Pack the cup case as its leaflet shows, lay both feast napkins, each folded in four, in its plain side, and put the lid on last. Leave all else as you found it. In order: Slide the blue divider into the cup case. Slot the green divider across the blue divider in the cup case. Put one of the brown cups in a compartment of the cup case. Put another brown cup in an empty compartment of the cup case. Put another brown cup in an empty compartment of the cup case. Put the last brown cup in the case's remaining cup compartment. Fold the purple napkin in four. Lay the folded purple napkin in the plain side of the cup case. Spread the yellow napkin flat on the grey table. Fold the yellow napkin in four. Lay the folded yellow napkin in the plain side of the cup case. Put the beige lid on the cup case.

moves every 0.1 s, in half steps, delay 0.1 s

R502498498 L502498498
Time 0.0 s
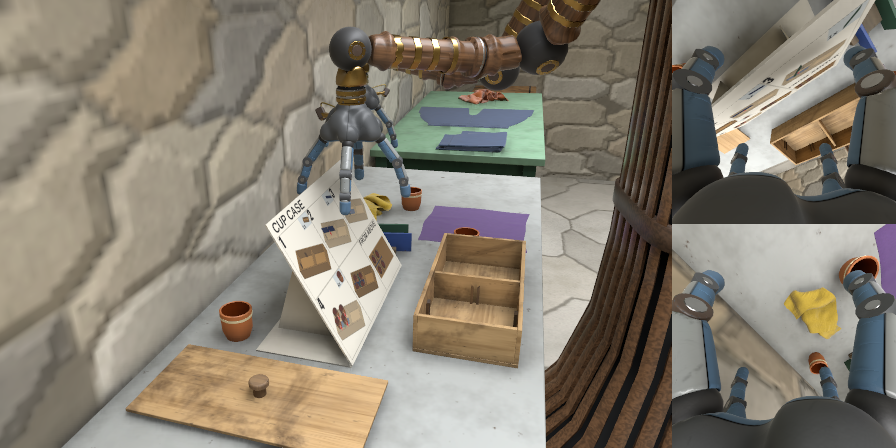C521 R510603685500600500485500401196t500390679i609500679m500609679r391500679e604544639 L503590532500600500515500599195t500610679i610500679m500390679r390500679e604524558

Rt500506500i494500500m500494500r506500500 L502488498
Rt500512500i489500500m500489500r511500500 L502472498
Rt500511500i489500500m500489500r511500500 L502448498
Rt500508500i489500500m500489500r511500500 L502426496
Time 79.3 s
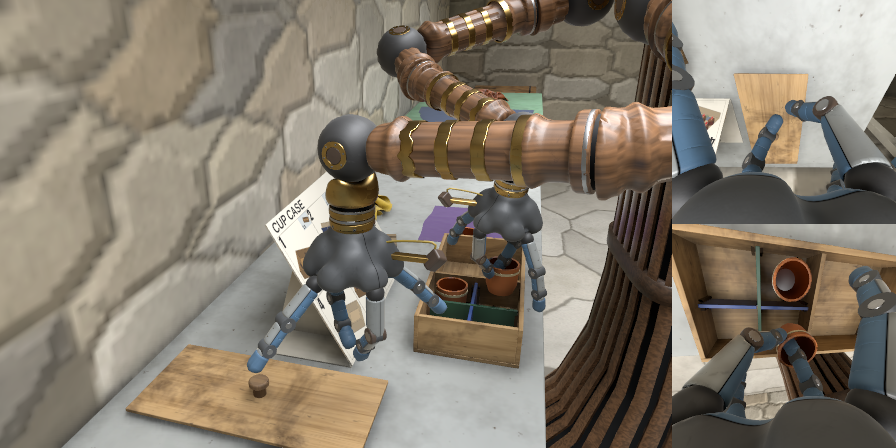C521 R569622496496597522585491553000t500493678i615500677m500509679r385500677e533526573 L501609419500600500547500412013t500516679i646500658m500484679r355500658e595525374

R504544502e508520490
R502538502
R502528502500500500500
R502520500t500519488m500471480
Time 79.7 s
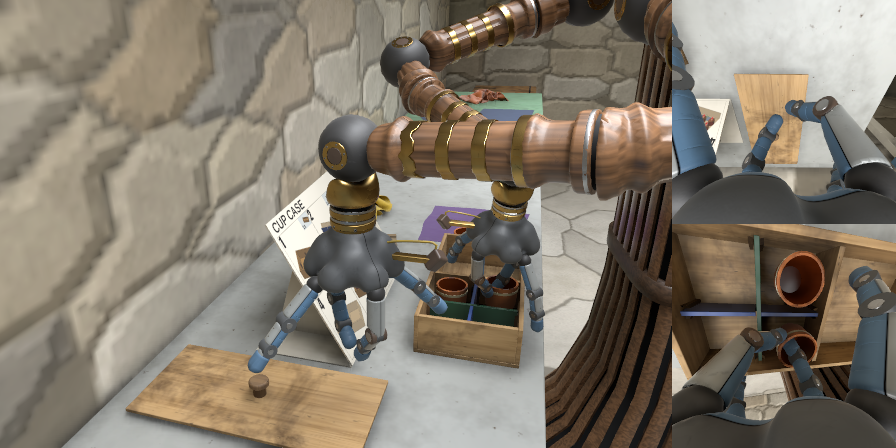C521 R570632496497597522585491553000t500493678i615500677m500509679r385500677e534531572 L502609419500600500547500412013t500516679i646500658m500484679r355500658e595525374

R502510500t500507496m500489494
R502502502t500499500m500501500
Rt500499500
Rt500499499m500501499
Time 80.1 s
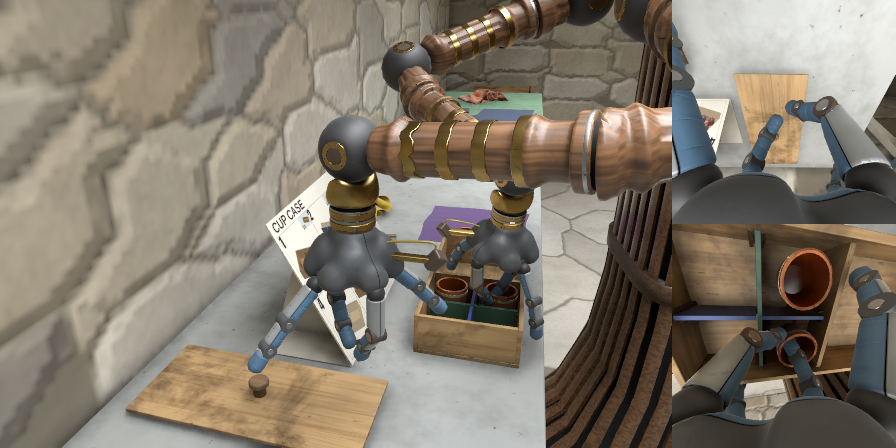C521 R570635495497597522585491552000t500491679i615500677m500510680r385500677e535533571 L502609419500600500547500412013t500516679i646500658m500484679r355500658e595525374

Rt500498499m500502499
Rt500495499i507500497m500505499r493500497
Rt500493500i519500490m500505499r484500491
Rt500495500i520500489r483500491
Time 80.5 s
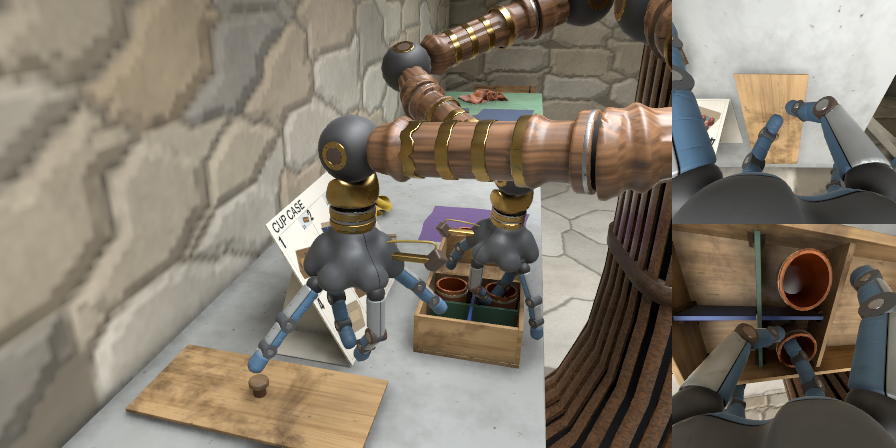C521 R570635496497597522585491552005t500488678i616500676m500513679r384500676e535533571 L502609419500600500547500412013t500516679i646500658m500484679r355500658e595525374

Rt500498501i519500488r484500490
Ri514500490m500500501r486500491
Ri509500492r488500491
Ri505500495r492500493
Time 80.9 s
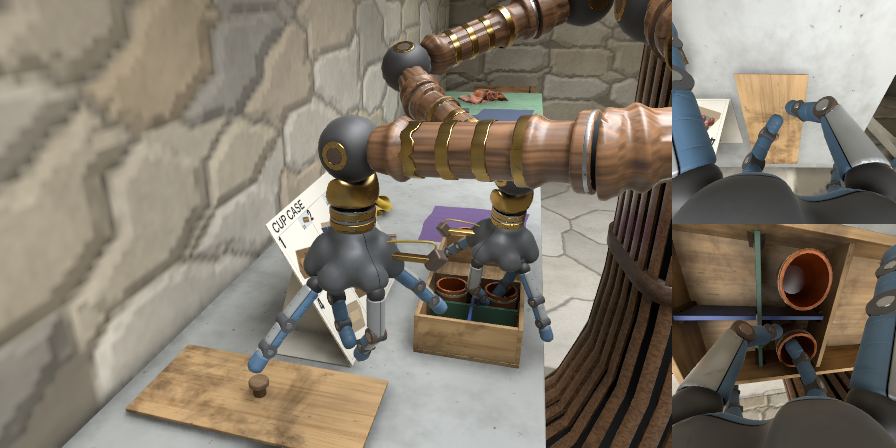C521 R570635496497597522585491553014t500484679i642500661m500517679r360500663e535533571 L502609419500600500547500412013t500516679i646500658m500484679r355500658e595525374

Ri503500497r496500496
hold
hold
Rr499500499
Ri505500496
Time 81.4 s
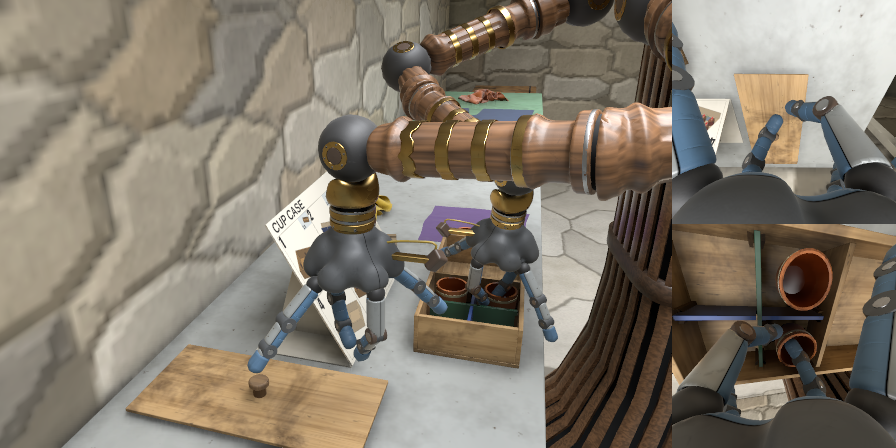C521 R570635496497597522585491553013t500484679i642500661m500516679r355500658e535533571 L502609419500600500547500412013t500516679i646500658m500484679r355500658e595525374

R502498504
Ri503500497
hold
R502500502
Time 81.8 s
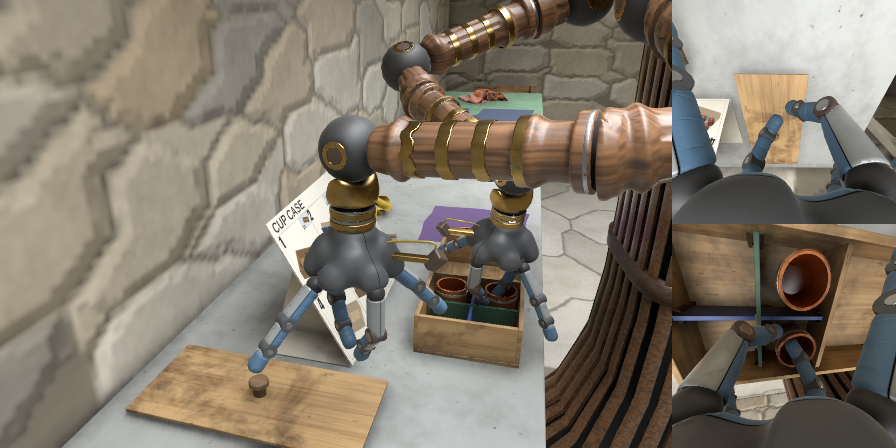C521 R570635496497597522585491553013t500484679i646500658m500516679r354500657e535533572 L502609419500600500547500412013t500516679i646500658m500484679r355500658e595525374

hold
R502490502 L506498510t500505500m500494500
R502472502 L510496524t500506500m500493500
R502448508498502500500 L520494548500500498500
R502422518498504502500e484458522 L532492576502498498500e484506506
